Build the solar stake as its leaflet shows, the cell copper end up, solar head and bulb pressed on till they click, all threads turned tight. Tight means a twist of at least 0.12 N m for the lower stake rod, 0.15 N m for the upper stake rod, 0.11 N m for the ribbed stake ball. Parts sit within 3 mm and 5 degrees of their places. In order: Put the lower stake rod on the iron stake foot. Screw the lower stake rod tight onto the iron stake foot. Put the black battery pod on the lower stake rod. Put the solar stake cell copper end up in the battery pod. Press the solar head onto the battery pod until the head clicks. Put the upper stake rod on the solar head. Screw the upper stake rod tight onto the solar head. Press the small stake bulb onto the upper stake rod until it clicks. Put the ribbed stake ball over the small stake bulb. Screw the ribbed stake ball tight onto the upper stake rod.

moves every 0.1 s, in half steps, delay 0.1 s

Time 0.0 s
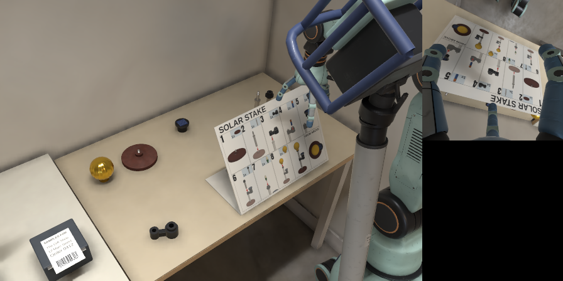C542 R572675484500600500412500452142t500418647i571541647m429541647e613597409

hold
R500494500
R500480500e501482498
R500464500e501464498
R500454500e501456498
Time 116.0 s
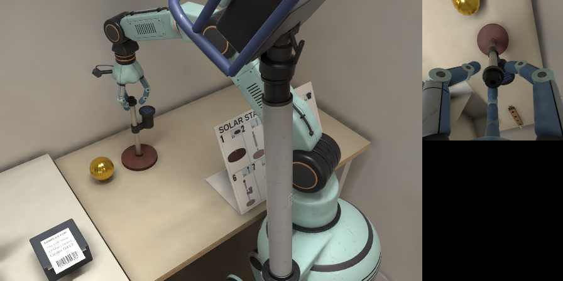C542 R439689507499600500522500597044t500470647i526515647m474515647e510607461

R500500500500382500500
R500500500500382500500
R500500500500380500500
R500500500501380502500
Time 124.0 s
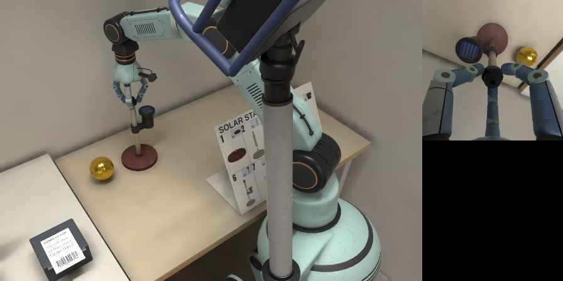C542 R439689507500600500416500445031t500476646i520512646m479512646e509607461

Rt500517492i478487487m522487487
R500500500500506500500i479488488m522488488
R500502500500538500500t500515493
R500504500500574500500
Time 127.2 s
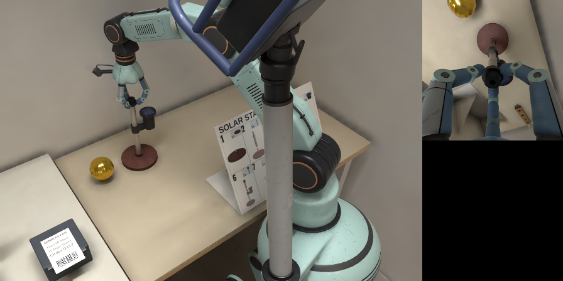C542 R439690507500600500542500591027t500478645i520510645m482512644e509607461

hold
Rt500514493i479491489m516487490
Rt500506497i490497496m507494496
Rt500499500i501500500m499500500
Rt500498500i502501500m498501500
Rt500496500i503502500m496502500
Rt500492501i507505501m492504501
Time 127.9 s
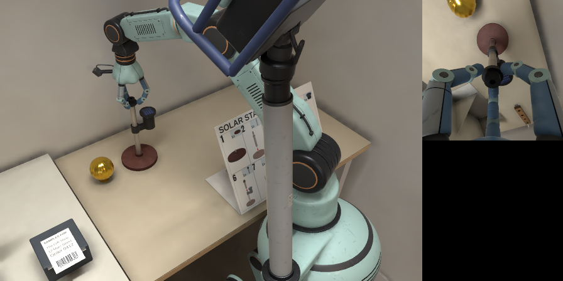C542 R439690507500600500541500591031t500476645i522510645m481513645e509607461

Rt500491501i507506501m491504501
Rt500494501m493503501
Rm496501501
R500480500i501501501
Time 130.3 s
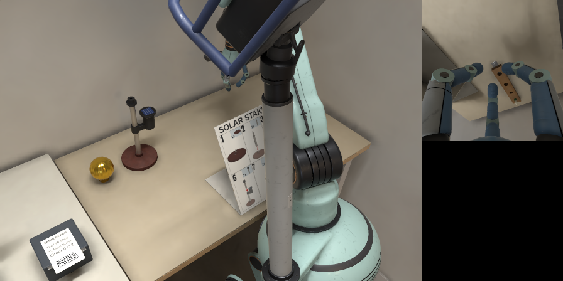C542 R527706558499600499539501592035t500475646i522512646m478513646e543605484

R601534556502498499500
R600534557
R601534558
R601534558
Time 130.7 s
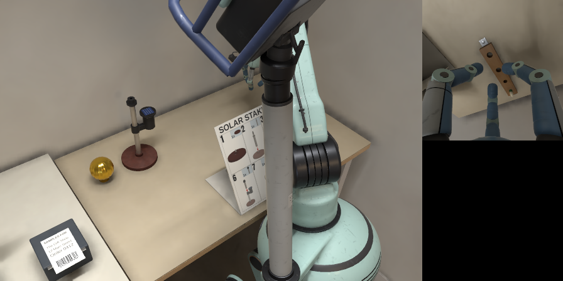C542 R549713570499600499538501592035t500475646i522512646m478513646e552614494

R602534557
R600534557
R600534557
R592540553502498499500
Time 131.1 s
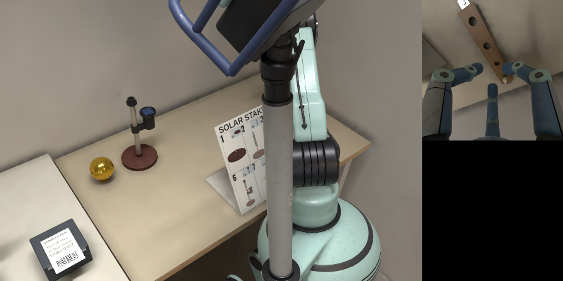C542 R571720583500600499538501592035t500475646i522512646m478513646e564627505

R578548546
R552552531
R524554514
R505538504
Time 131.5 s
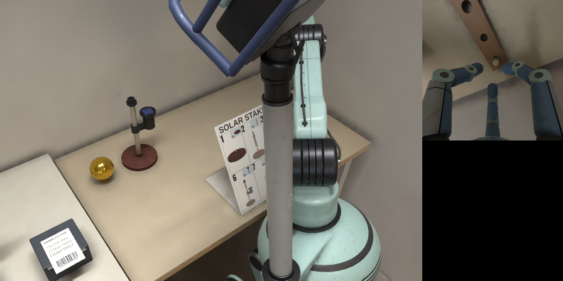C542 R586731591500600499537501593035t500475646i522512646m478513646e571641511

hold
hold
hold
R495520504
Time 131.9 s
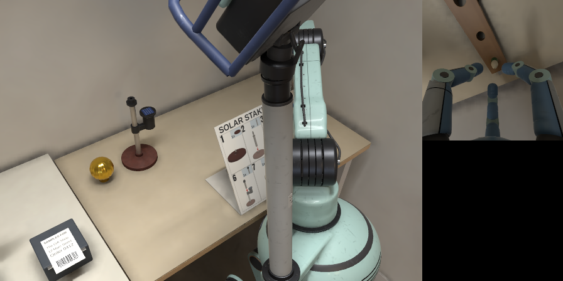C542 R586734591500600500537500593035t500475646i522512646m478513646e571642511

R494538505502500499500t500504500i496498500m503498500
R495540504
R498530501t500510500i492496500m508495500
R500518500t500511500i490495500m509495500
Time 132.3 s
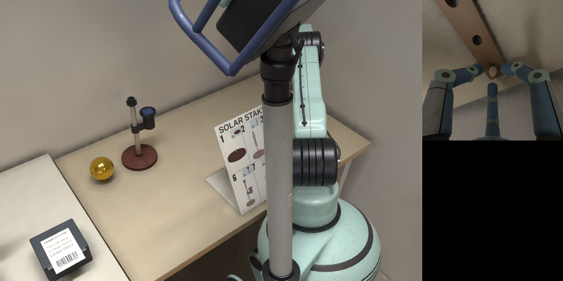C542 R585741592501600500537500593028t500478646i519511646m480511646e570646513

Rt500510500i491495500m510495500
Rt500505500i496498500m504498500
Rt500502500i497498500m504498500
Rt500504498i494497497m505497497
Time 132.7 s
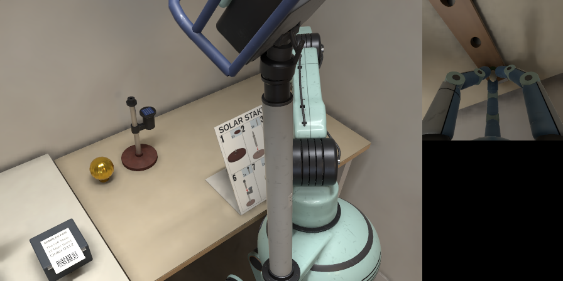C542 R585742592501600500537500593011t500488647i512507647m488507647e570647513

Rt500509495i488493493m511493493
Rt500513492i484490489m516491489
Rt500512493m515491490
R500496500i485491490
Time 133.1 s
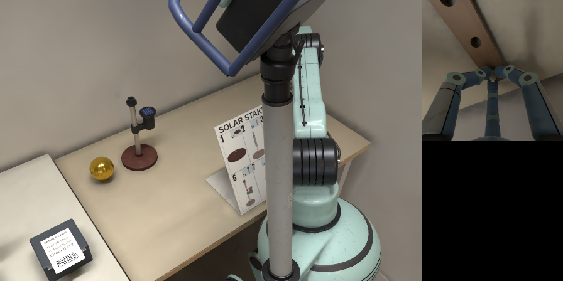C542 R585742592501600500537500593007t500489646i510506646m489506646e570647513

R500472500t500511494m514492491
R497444500500500503500
R483424491
R462418477
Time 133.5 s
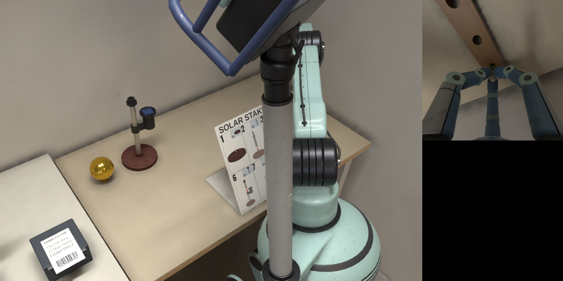C542 R585736592500600500537500593007t500489646i510506646m489506646e570643512

R432432461
R410448449
R400458443
R399458442
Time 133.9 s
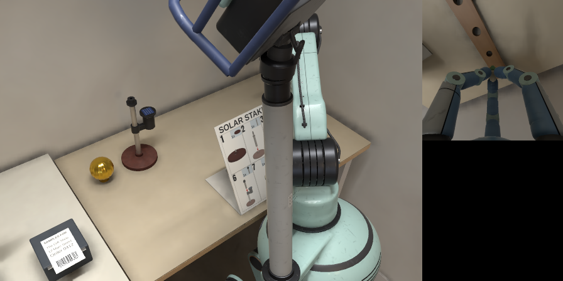C542 R568721582499600501537499593007t500489646i510506646m489506646e559622501

R399456442
R399456442497498500500
R399458442
R400460443
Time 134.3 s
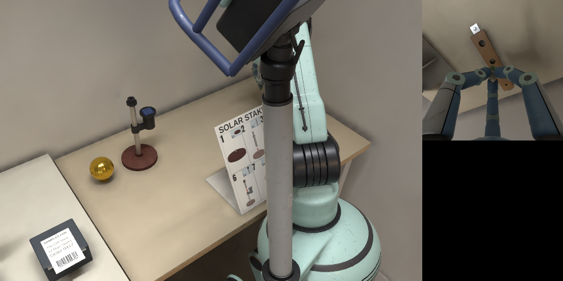C542 R549712571500600501537499593007t500489646i510506646m489506646e551612493

R399458442
R399458442
R400458443498498501500
R398458443
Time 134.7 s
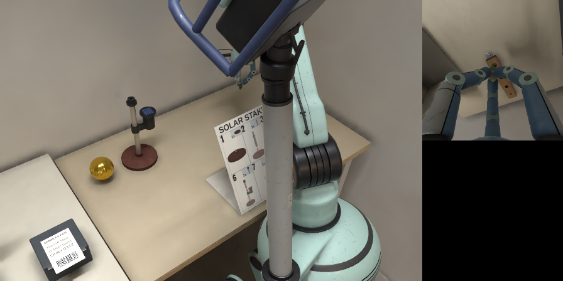C542 R525702557500600500536500593007t500489646i510506646m489506646e540602479

R400460443
R399458442
R399458442
R400458443
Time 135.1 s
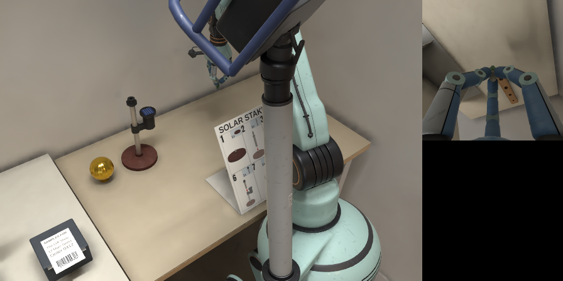C542 R506694546500600500536500593007t500489646i510506646m489506646e536598472

R400460443498498501500i485492490m513491491
R399458442
R400460443
R399458442
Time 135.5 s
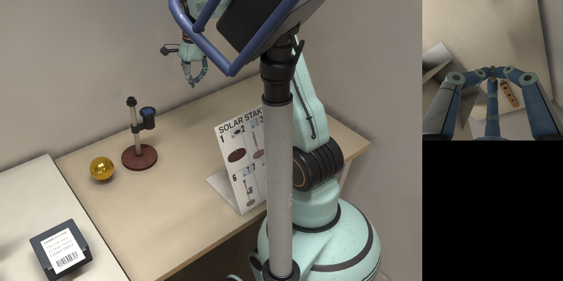C542 R484685533500600500535500594007t500489646i510506646m489506646e530597465

R400460443
R400458443
R402460445
R402462445500498503500
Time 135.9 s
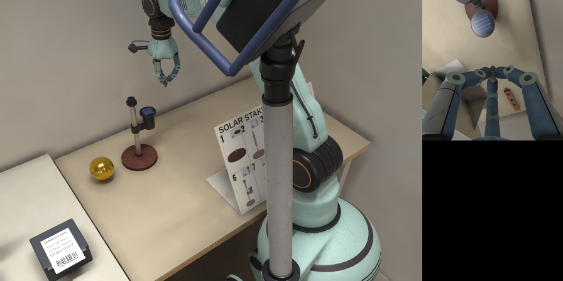C542 R460675519500600500535500594007t500489646i510506646m489506645e521599461

R404468445
R418482452
R448512469
R475534484
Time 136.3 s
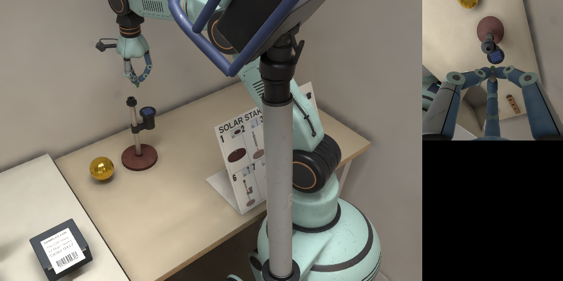C542 R440669508500600500534500594007t500489646i510506646m489506645e512604460

R494528495
R500510500500500500500
hold
hold
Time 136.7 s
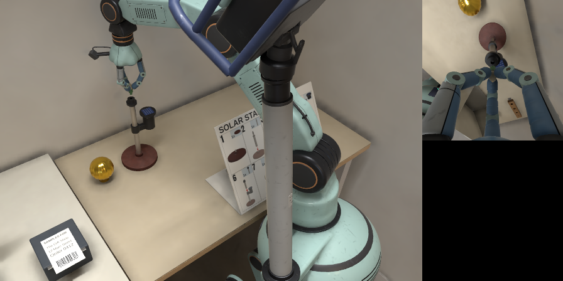C542 R439674507500600500534500594007t500489646i510506646m489506645e511605460

R500500500
R497504500
R496508498
R496510498
R499512498
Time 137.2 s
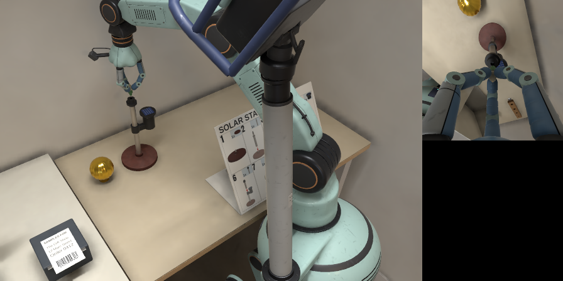C542 R438675507500600500534500594007t500489646i510506646m489506645e511605460

R500512500
R500510500
R500508500
R500508500i486492491m514492491
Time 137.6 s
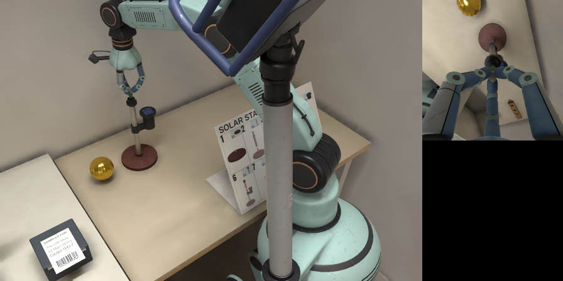C542 R438678507500600500534500594007t500489646i510506646m489506645e511605460

R500508500
R500506500
R500506500
R500506500
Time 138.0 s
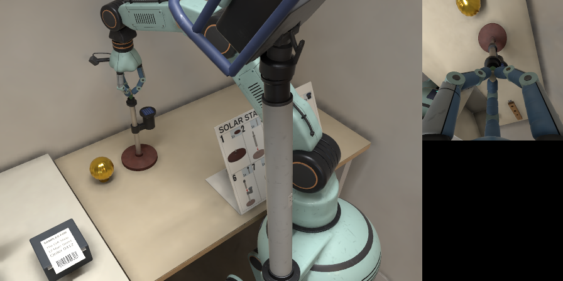C542 R438679507500600500534500594007t500489646i510506646m489506645e511606460

R500508500
R500508500
R500506500
R500508500
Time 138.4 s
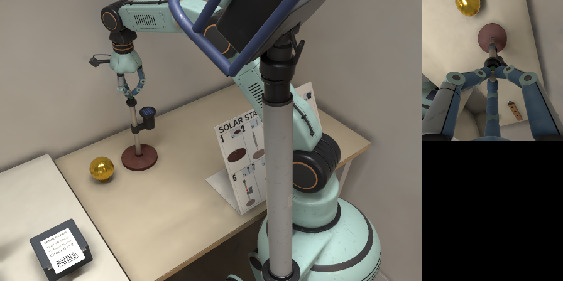C542 R438680507500600500534500594007t500489646i510506646m489506645e510606460

R500500500
hold
hold
hold
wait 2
